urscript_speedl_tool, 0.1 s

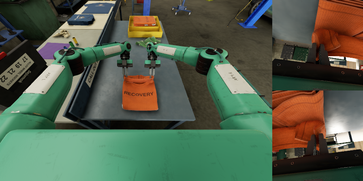R 119 514 465, -1 67 -74, 100 1 0, 8. L -82 511 468, -1 67 -74, 100 0 -1, 8. Base. Head 0 56. Camera 1396, 0 83 56, 100 0 0

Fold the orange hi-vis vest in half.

speedl(in_tool([0.044, 0.000, 0.009, 0.02, -0.07, -0.02]), a=5) # right
rq_move(244) # right
speedl(in_tool([0.042, 0.001, 0.009, -0.01, -0.04, -0.01]), a=5) # left
rq_move(244) # left
set_base([0.000, 0.000, 0.00])
set_head([0.00, 0.00])
